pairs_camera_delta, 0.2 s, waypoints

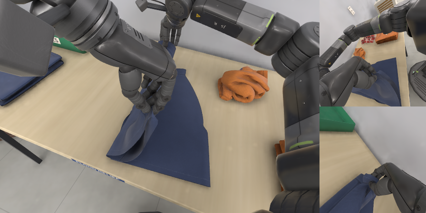R 19 -226 599, -8 63 77, -7 -78 63, 0, tips 17 46 121, 24 59 126, 5 56 124, -12 52 122, -27 54 109. L -21 0 271, -8 63 77, -96 16 -24, 0, tips 17 -45 122, 21 -59 126, 4 -53 124, -12 -49 122, -28 -51 109. Base. Head -26 41. Camera 448, 8 -63 -77

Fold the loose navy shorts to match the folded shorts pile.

R: position x=+23 y=+11 z=+13 rotation rx=+0.1 ry=-0.9 rz=-1.7 thumb thumb_x=+1 thumb_y=+20 thumb_z=-10 index index_x=-4 index_y=-18 index_z=-7 middle middle_x=+0 middle_y=-5 middle_z=-3 ring ring_x=+0 ring_y=+1 ring_z=+0 little little_x=+0 little_y=+1 little_z=+0 | L: position x=+47 y=+32 z=+18 rotation rx=-0.1 ry=+2.1 rz=+2.0 thumb thumb_x=+3 thumb_y=-22 thumb_z=-11 index index_x=-1 index_y=+20 index_z=-8 middle middle_x=+0 middle_y=+6 middle_z=-3 ring ring_x=+0 ring_y=+0 ring_z=+0 little little_x=+0 little_y=+0 little_z=+0 | base forward=+0 left=+1 turn_left=+0.0
